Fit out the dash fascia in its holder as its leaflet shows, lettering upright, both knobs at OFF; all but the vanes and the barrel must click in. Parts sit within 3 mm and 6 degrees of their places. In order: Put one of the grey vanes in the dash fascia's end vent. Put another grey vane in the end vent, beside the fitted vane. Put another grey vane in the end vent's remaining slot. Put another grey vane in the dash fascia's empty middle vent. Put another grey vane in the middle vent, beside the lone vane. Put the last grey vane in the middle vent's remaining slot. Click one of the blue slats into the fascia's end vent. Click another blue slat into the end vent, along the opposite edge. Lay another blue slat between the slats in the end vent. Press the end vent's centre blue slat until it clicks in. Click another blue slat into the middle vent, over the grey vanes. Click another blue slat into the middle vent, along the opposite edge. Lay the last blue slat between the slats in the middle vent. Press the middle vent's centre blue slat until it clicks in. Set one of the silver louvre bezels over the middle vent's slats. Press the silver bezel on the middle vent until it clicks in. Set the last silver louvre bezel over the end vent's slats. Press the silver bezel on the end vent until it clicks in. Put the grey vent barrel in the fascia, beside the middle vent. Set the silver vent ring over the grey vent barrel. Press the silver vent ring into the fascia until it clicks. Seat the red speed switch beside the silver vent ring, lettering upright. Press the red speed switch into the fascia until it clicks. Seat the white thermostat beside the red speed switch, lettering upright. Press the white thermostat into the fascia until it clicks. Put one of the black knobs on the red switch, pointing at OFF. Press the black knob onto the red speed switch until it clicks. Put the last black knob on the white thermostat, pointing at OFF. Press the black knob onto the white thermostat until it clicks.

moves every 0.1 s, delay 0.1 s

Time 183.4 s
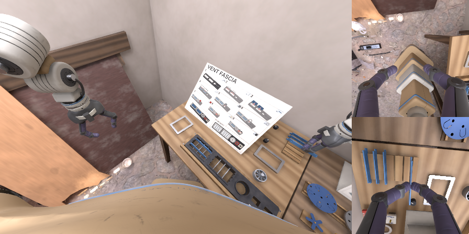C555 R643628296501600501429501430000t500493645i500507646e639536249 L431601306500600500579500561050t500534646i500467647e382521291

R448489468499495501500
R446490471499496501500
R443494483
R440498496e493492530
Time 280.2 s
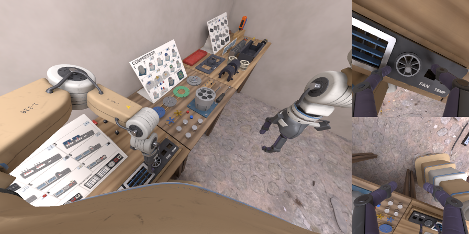C555 R580600295500600500471500404050t500466646i500533646e623511268 L474648290500600502519498598077t500548646i500454647e432553309

L497490497499500501500i500483498
L494482501
L484483517499498500500i500496499
L472487534499497499500i500509501
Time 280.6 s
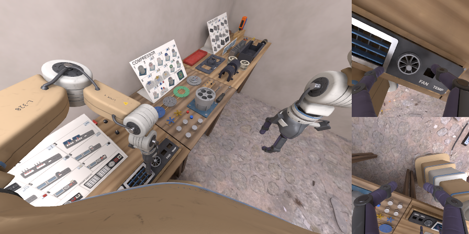C555 R580600295500600500471500404050t500466646i500533646e623511269 L473643291500600501519499598092t500548646i500439645e432550310

L465493544500496499500i500512501
L463497546500496500500i500509501
L463498546500496500500
L462498544500496500500
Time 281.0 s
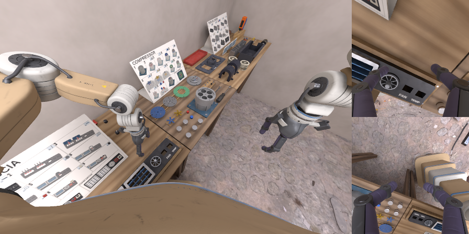C555 R580600295500600500471500404050t500466646i500533646e623512269 L459641309500600499513501599081t500548646i500451646e415545309

L459498543501495500500
L455498540501494501500e479491493
L451499534501493501500
L448499530501492500500
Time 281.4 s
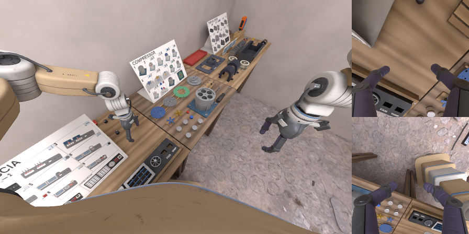C555 R580601295500600500471500404050t500466646i500533646e623512269 L442641327500600499506501600080t500548646i500452647e404542306

L446499527501491500500
L447498526501490500500
L446499523501490500500
L445499517501491501500
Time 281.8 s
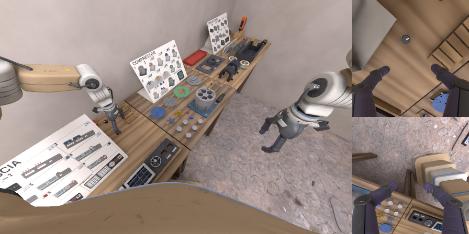C555 R580601295500600500471500404050t500466646i500533646e623512269 L420641339501600500493500600080t500548646i500452647e395541302

L443500503500491501500
L445500487500492500500
L444500476501492500500
L446499473501493501500
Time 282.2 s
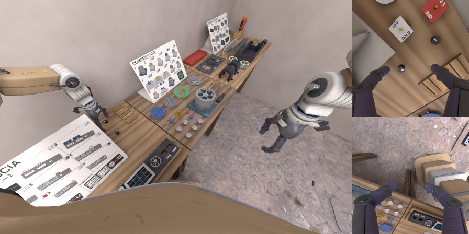C555 R580601295500600500471500404050t500466646i500533646e623512268 L397642339500600499480501598080t500548646i500452647e386542296

L447500473500493501500
L447501473500492500500
L449503473500493500500
L453506475500494501500
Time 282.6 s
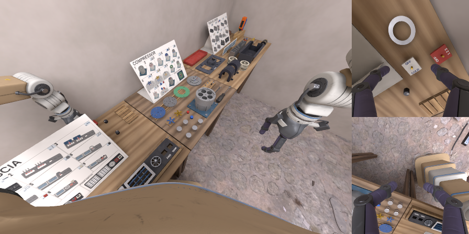C555 R580601295500600500471500404050t500466646i500533646e623512269 L375643328500600500470500595080t500548646i500452647e374541284

L467515482500495501500
L483523490
L495522496
L500514499
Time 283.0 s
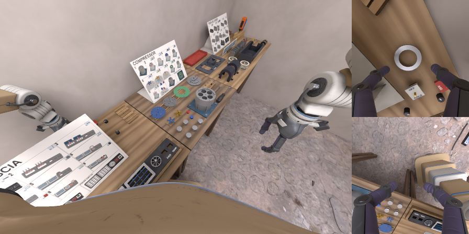C555 R580601295500600500471500404050t500466646i500533646e624512269 L363651322500600500465500594080t500548646i500452647e371545280

L501506499
L501500499
hold
hold
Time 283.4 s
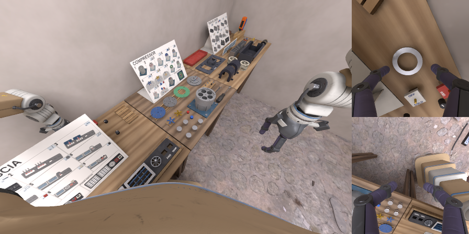C555 R580601295500600500471500404050t500466646i500533646e624512269 L363654322500600500465500594080t500548646i500452647e372547280

hold
hold
L502498499
hold
L502498499
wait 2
L499498495
L498498492
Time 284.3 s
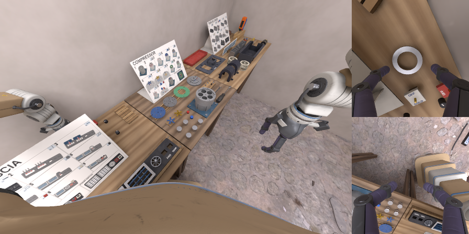C555 R580601295500600500471500404050t500466646i500533646e623512269 L363653322500600500465500594080t500548646i500452647e371547280

L498498494
hold
hold
hold
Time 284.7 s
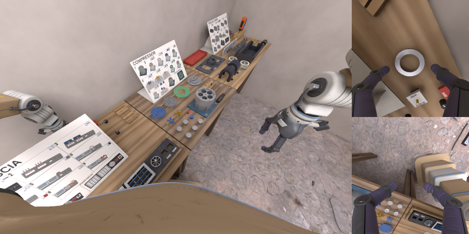C555 R580601295500600500471500404050t500466646i500533646e624512269 L362653321500600500465500594080t500548646i500452647e370547279

L501505498
L501512497
L500514498
L501511499
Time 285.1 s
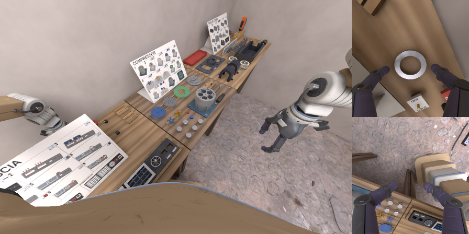C555 R580601295500600500471500404050t500466646i500533646e623512269 L362657320500600500465500594080t500548646i500452647e371549280

L501505499
L501500499500500500500
hold
Li500501500
